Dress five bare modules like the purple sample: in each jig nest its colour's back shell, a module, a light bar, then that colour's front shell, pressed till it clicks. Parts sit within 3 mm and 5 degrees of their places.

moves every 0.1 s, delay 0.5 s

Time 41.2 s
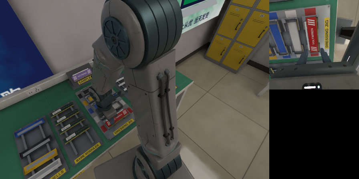C549 R469655332501600501564500424044e504523300

R458500463499501500500e477507499
R459500463
R458500462
R458500462
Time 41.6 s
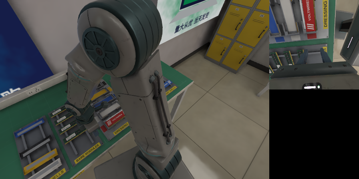C549 R452655317501600501564500423044e497524297

R458500463
R459501464500501500500
R461503465
R465507468
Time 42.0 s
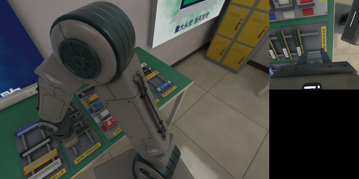C549 R435655302501600501563500422044e488526295

R474511477
R483513486
R493510494
R498504498
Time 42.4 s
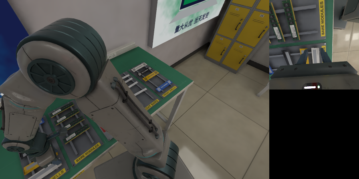C549 R418655288501600501563500422044e476531292

hold
hold
hold
R500507501500501501500e497503504
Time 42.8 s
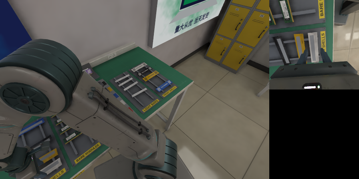C549 R407659278502600501562500422044e467537288

R500513501
R501515501
R500512501
R501507500
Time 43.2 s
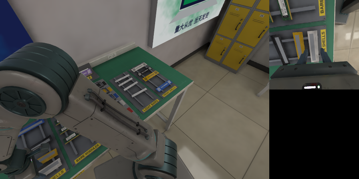C549 R407660277501600501562500422044e465537288

R500503500500500500481
hold
hold
hold
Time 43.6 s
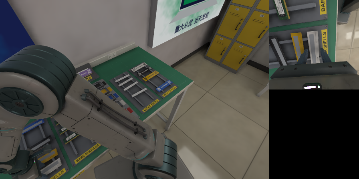C549 R407665278500600501562501421044e463539289

R500499500
R501492500
R501484502500498500500
R506477508500491500500
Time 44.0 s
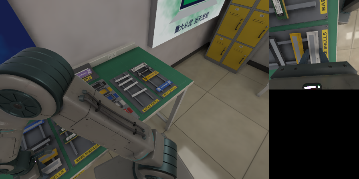C549 R407666278500600501562501421034e462540289

R513476516500481500500
R522481528500469500500
R528488536500459500500
R531495541500454500500
R532498542501453500500
